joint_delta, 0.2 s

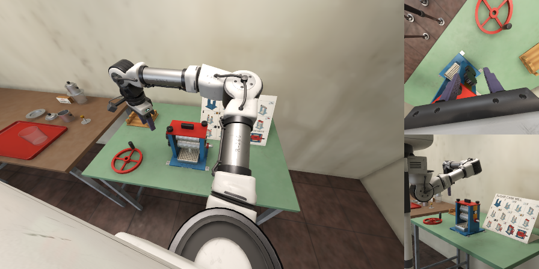R joints 1 110 -89 97 -72 91 118, 581 387 268, 4 -3 -100, 37 93 -1, 54. Torso joints 680. Base. Camera 245 25 671, 64 22 -73, 32 -95 0

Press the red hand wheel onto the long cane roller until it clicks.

R396496426479437476585500 B500500500
